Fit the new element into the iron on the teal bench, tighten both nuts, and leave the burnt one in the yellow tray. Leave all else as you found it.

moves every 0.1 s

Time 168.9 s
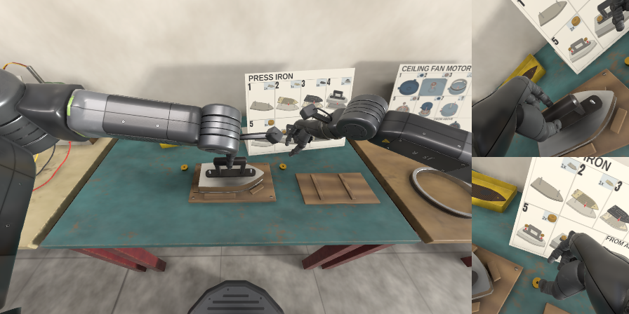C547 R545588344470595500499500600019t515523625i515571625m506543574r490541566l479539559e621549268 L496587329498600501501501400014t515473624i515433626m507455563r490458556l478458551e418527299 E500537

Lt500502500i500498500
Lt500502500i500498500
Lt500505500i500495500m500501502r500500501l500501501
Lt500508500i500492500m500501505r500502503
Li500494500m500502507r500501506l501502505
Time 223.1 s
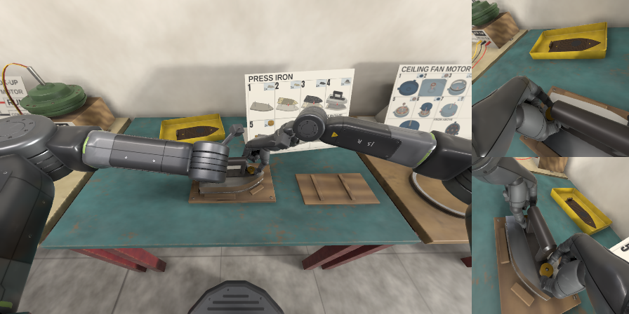C547 R513598331482596477422500563010t515530624i515565625m507544572r490541564l479539559e606550284 L479598329519595523577500436010t515470624i515434625m506456574r490460566l479461559e412545300 E500537

Rt501514496m500500497r500500497l501500497e499509500 L499499498500498501500t502487496i502512496
Ri502486496m500500497r500500497 Lt501489497m500500497r500500497l501499497
Rm500500497r499500497l500500497 Lt501488497i502513497m500500497r500500497
Rm500500497r499500497 Lm500500497l501500498
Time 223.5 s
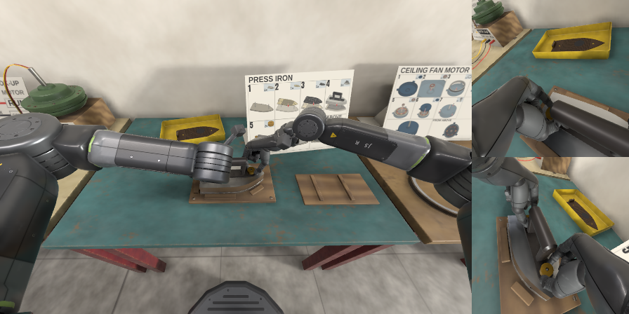C547 R513599331482596477421500562009t515531624i515564625m507544568r490540561l479539555e606553284 L480599329518596523578501438008t515469624i516435625m506456570r490460562l479460556e414545300 E500537

Ri502487496m500500497l500501498 Lm500500497r500500497l500500498
Rt500508498i501491498m500500497r500501497l500501498 Li501513496m500500497l500500498
Rt500505499i501494499r500501498 L498499499
Rm500501499r500502499l500501499 Li501512496m500500497r500499497l500499498
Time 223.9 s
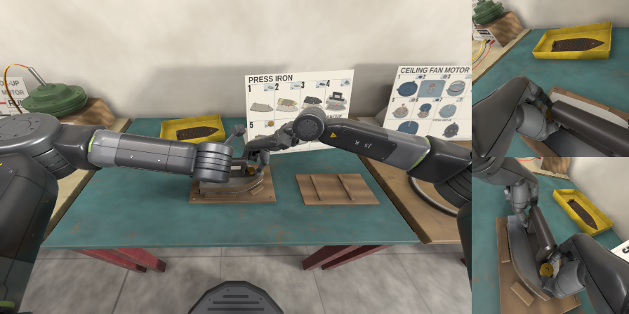C546 R513599331482596477421500562009t515530624i515565626m507544565r490541557l479540552e606553284 L479599329518596523578501438008t515469624i516436625m507456567r490460559l479460554e414545300 E500537

hold
Rt500505499i500495498m499500501r500501501l500501501
R500499498t500504499 Lt501487496m500499498r500499499l500499499
Rm500500502r500500502
R500499499500504500500t500506499i501493499 L498499498500507500500
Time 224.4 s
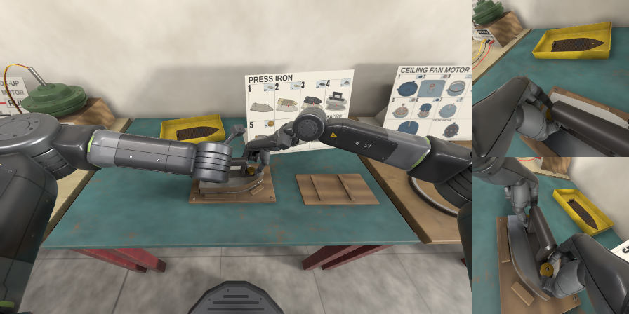C547 R514599331482596477421500562010t515530624i515566625m506544566r490542559l478541553e606553284 L479599329518596523578501438009t515469624i515436625m507455563r490458557l478459551e413545300 E500537

R500499498500515500500 L498499499499527500500r500498499
R500499497500526500500r500500499 L497500500499546499500e449494473
R500500497500532499500t501506498i501491498m500500499 L497499500500557499500
R500500497500536499500i501492498e502498499 L498499500500558500500
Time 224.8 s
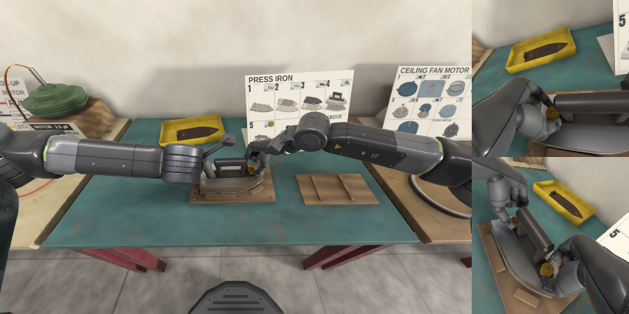C546 R514599331476596483444500583010t514530624i515566626m507544566r490542559l478541553e609550283 L479599329527596510535499406009t517469624i515435625m507455563r490457556l478459551e397543292 E500537

R500500497500542500500r500500499e495510504 L499500501500555500500
R500500497500546500500t501507499i501491498m500500499l500500499 L499500501500549499500t498489496i502513496
R500499497501551500500t502510498i502488497r500501498 L499499501500543499500
R499499496501555500500t502514496i502486495m500501498l500500499 L500499501500538499500
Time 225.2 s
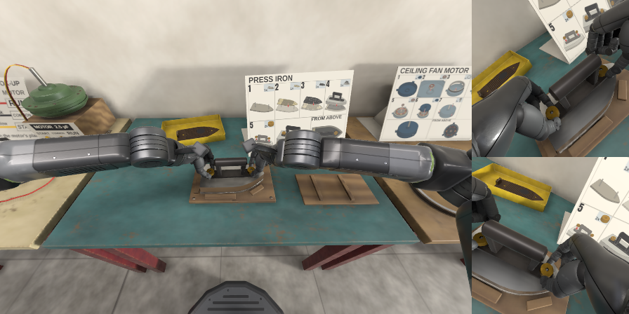C546 R514599331471596501504500600010t515530624i515564626m507544565r490542557l478541552e604553287 L479599329526596489467499406008t516468624i515435625m507455563r490457556l478459551e385543282 E500537

R498499496500558500500t502513496i502488496l500501499e446499533 L500499501501535499500
R498499497500556500500t501509498i501492498m500500499e440487531 L500499501501531498500t500491498i502510498
R498499498500538499500t500503500i500498500m500499501l501500500e457482520 L500498501500522498500t500497499i500503499
R499499499500515499500t501500500i500501500l500499501e480482508 L500499500500510499500t501500500i500499500
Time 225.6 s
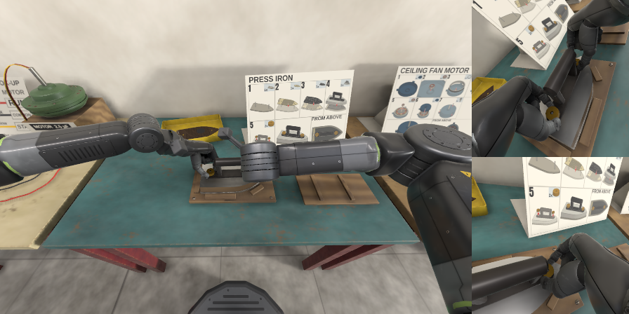C546 R514599331478595521568500573010t513529624i515564625m507545564r490543556l478542551e585549298 L480599330521596480431500428009t516469624i515435625m507455563r490457556l478459551e385544282 E500537

R501499500499483499500t502499500i500501500e516483493 L500499499500492500500t500501500i500499500
R502500501499457499500t502498500i500502500 L500499498500477501500t499502500i500498500
R503499502500444499500t501498500i500502500e557501470 L500499497500468501500
R502499501500442500500t500497500i500503500 L501499496500464500500e502502502
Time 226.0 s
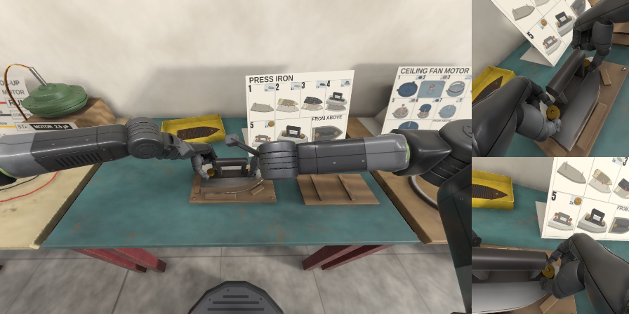C546 R514599331473596508529500596014t514527625i515567625m507544564r490543557l478541552e598545291 L479599329525596485451499413013t516471624i515432625m507455563r490457556l478459551e385542281 E500537

R501499501500446500500 L500499497500461500500e505510507
R500499502500452501500m500500502r500499502l501500501 L500499498500458500500
R499498502500457501500m500499506r500498503l500500503 L500498498501453500500
R499497502500461501500t501502500i500499500m499499509r500498508l501498507 L501498497501446500500i500500501m500501505r500502505l500502504e541499534
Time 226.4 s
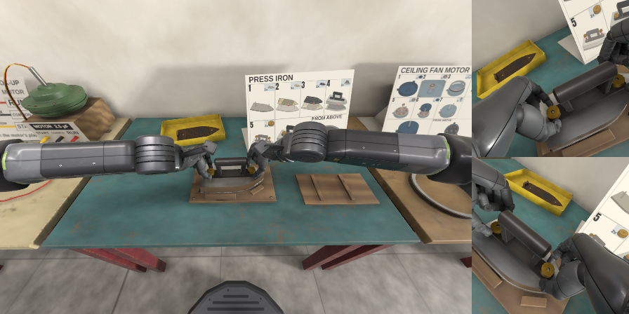C546 R514599331474596488461501592017t514525624i515569625m507544567r490542558l478541554e609545283 L479599329529596502507499400013t516472624i515432625m507455563r490457556l478459551e390545286 E500537

R500497502500464501500t501506500i500495500r500498508 L502499496500441500500t499498501i500503501m499501511r500503510l501502508
R500498502500466502500 L503499497500441501500i500504500e564502538
R498498500500474502500t500503499i500496499r500500502e495522505 L503499497500456501500t500498500m500500506
R498499499500486501500t500507498i501492498m500501499r500501498l500500499e495531504 L502499498500478501500t501493498i501507498m500499500r499500500l501500500
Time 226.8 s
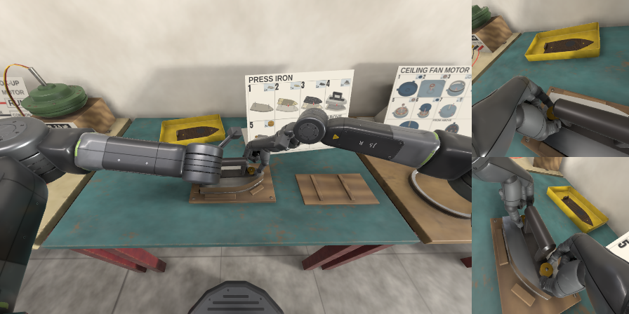C547 R513599331481596478424500565011t515529625i515566626m506543574r490540566l479539559e607549284 L479599329520595522574500433011t515471625i515434626m506457573r490460565l479461559e410545299 E500537

R499499498500504500500t500509497i501491497m500500497r500500497l501500497e501523498 L499500499499508501500t502489496i502511496m500500497r500500497l500500497
R500499498500520499500t501510497i502490497r500500497e507505494 L498499500499536501500t502489496i502512496
R501499497501531499500t501511497i501489497m500500497r500500497l501501497 L497499501500554500500m500500497r500500497l501500497
R501499497500535499500t502511497i501488497m500500497r500500497 L498499501500559499500t501488497i502513497m500500497r500500497l501499498e441499461
